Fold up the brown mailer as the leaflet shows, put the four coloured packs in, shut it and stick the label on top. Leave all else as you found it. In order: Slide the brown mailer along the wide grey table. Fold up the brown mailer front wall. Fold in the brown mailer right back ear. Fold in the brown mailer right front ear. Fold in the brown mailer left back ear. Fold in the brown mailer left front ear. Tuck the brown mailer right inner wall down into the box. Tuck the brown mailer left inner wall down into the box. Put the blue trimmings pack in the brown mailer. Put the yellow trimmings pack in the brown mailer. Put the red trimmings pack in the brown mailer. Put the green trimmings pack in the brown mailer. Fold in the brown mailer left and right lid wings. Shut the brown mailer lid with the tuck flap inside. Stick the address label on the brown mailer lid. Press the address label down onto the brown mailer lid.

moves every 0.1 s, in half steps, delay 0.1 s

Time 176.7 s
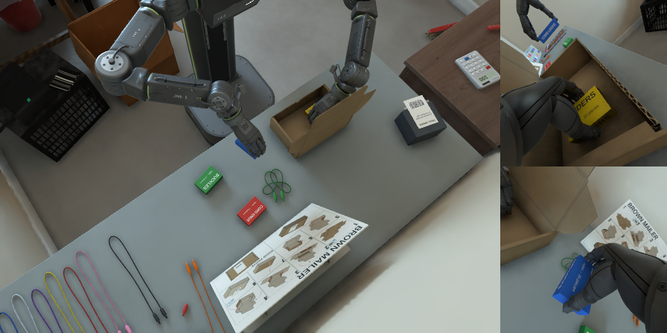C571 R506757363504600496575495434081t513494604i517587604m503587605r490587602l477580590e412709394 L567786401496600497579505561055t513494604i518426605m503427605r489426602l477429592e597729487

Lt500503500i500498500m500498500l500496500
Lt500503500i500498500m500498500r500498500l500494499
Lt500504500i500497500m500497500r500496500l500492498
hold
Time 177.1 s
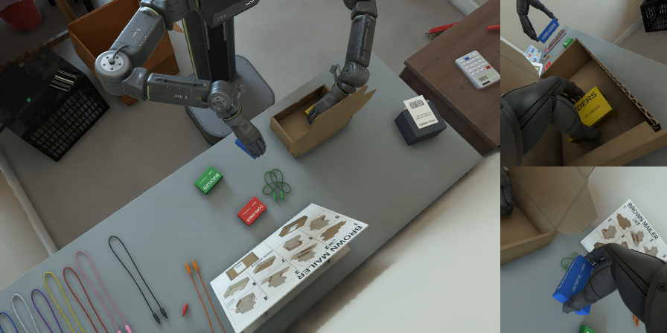C571 R506757363504600496575495434081t513494604i517587604m503587605r490587602l477580590e412709394 L567786401496600497579505561061t513498605i518424605m503424605r489424602l477424591e597729487

hold
L500492503m500499500
L500456503
L501414502
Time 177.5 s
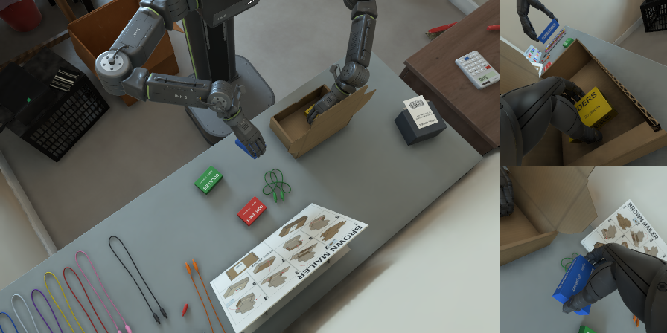C571 R506757363504600496575495434081t513494604i517587604m503587605r490587602l477580590e412709394 L567784401496600497579505561066t513500604i518421605m503421605r489421602l477420590e598728487

Rt498516502i501491502 L503382503
L505374506500498500500e509440508
L517392515500488500500e515444522
L532418523500478500500t500499500e519452539
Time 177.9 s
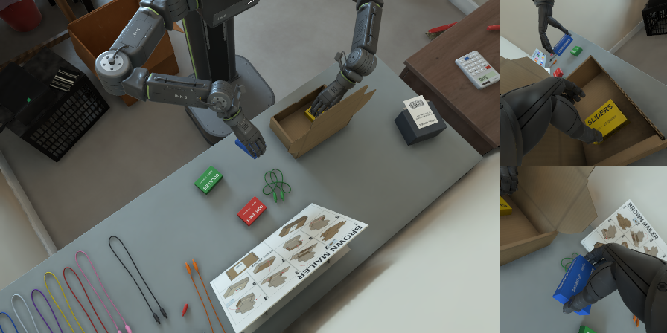C571 R506757363504600496575495434081t512494604i518587604m503587605r490587602l477580590e412709394 L567767402496600496579505561066t513500604i518421605m503421605r489421602l477420590e599721489

L546446535500466500500
L555464540500460500500i500501500r500501500
L561474544500456500500m500501500
L565478545501454502500t500499500l500501500
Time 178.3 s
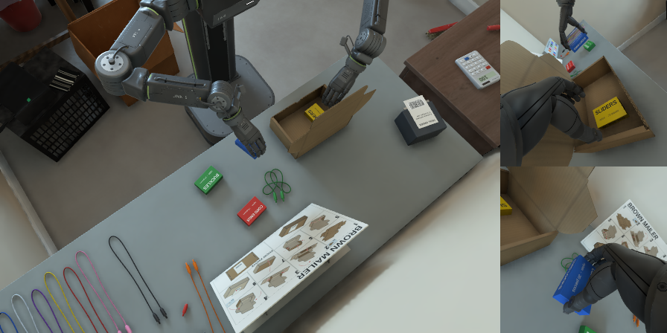C571 R506757363504600496575495434081t512494604i518587604m503587605r490587602l477580590e412709394 L575757407497600496565505576065t513500604i518422605m503421605r489421602l477420590e603714497

Rt500516503i499491502r500496501 L565478545500454500500
L565478545500454500500i500501500r500501500e514482568
L563478547500456500500e510482564
L563480547500456500500m500501500e507482563
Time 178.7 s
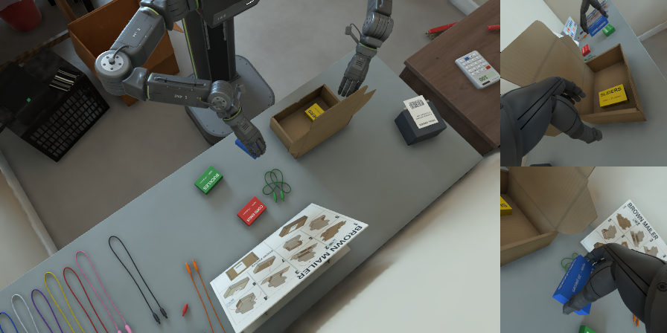C571 R506757363504600496575495434081t512493604i517587604m503587605r490587602l477580590e412709394 L586754415498600495543505590064t513499604i518423605m503422605r489422602l478424591e606711509

L563480547500456500500
L565480545500454500500t500499500i500501500r500501500l499498499
L565478545500454500500
L559480542500456500500
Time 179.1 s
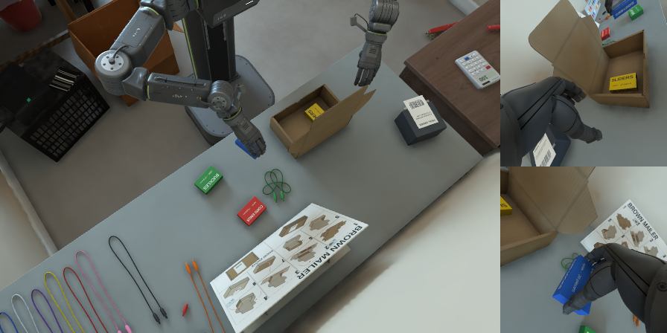C571 R506757363504600496575495434081t512493604i517587604m503587605r490587602l477580590e412709394 L598750423499600494514506599062t513498604i518424605m503423605r489423602l478425591e607708523

L542486530500470500500
L521492516
hold
hold
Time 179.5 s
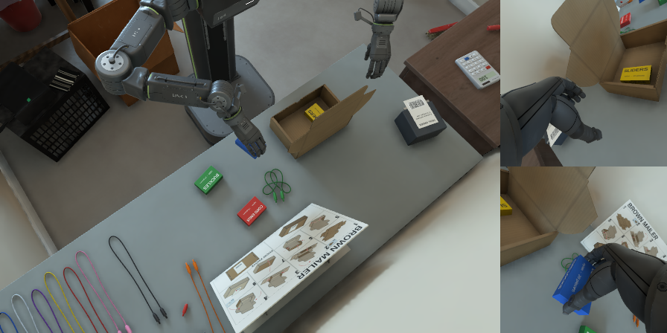C571 R506757363504600496575495434081t512493604i517587604m503587605r490587602l477580590e412709394 L604749427500600494501506600062t513498604i518424605m503423605r489423602l478425592e607708527

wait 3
Rt501517503i500492502r500496501
L497498503
hold
hold
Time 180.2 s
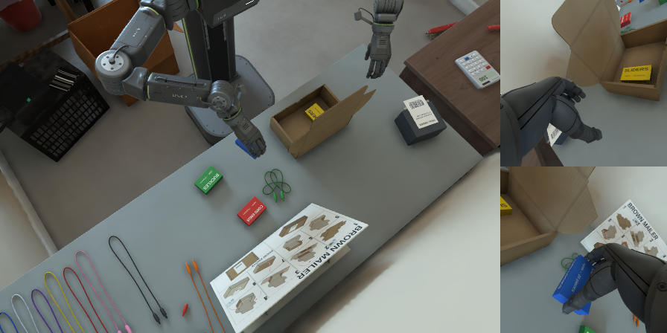C571 R506757363504600496575495434081t513493604i517587604m503587605r490587603l477580590e412709394 L604749427500600494501506600062t513498604i518424605m503423605r489423602l478425592e607708527

hold
R540500524500504500500
R579500547500506500500
R611500565500508500500
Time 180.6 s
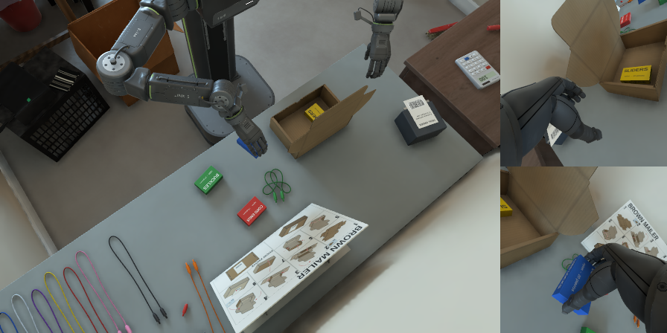C571 R509757365504600496574495433081t513493604i517587604m503587605r489587603l477580590e413709393 L603748427500600494501506600062t513498604i518424605m503423605r489423602l478425592e607708527

R620500570500510500500t498517502e620484470
R622502571500510500500 L500500503
R622502571499510498500
R619502571499510498500
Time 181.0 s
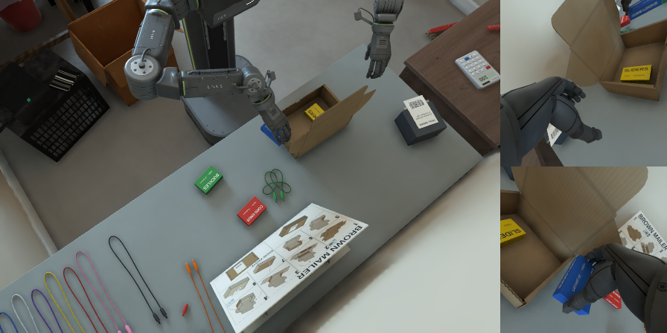C571 R532758378503600496570495429081t513494604i517588604m503587605r489587603l477580590e438706388 L604749427500600494501506600062t513498604i518424605m503423605r489423602l478425592e607708527

R614510568499510498500e635500505
R590544554e609518507
R560584536500504500500e580540507
R529614520e549562504
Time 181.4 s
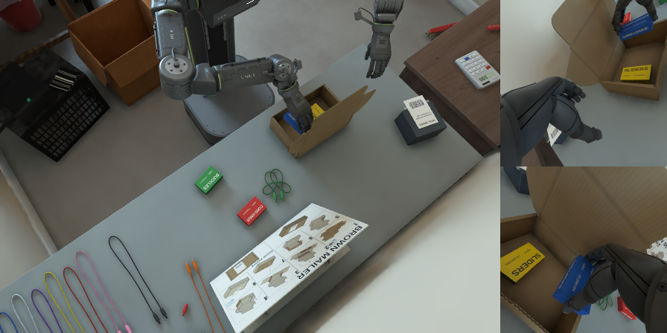C571 R547762387503600496567495426081t512494604i517588604m503587605r489587603l477580590e455707389 L604749427500600494501506600062t513498604i518424605m503423605r489423602l478425592e607708527

R509624508e530568502
R500608503e515562503 Le499492496
R496584501e510546502
R496546501e504528502
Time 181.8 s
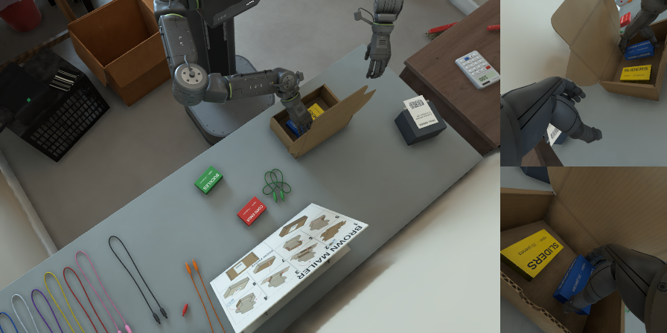C571 R550781388503600496566495425081t512494604i517588604m503587605r489587603l477580590e461717390 L604749427500600494501506600062t513498604i518424605m503423605r489423602l478425592e607708528

R496522501
hold
hold
hold
